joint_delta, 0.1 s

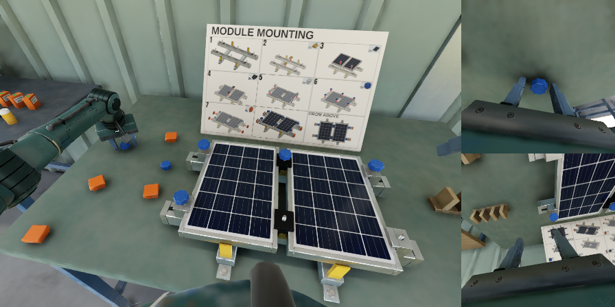R joints 62 79 -40 124 78 -88 39, 439 -351 261, 51 0 -86, -2 100 -1, 60. L joints 62 40 -55 47 53 -74 39, 623 465 19, 23 18 -96, -59 81 1, 50. Torso joints 394. Base. Head 8 43. Camera 111 12 507, 72 11 -68, 15 -99 0

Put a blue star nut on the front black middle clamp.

L500500500499500500500460 B500500500
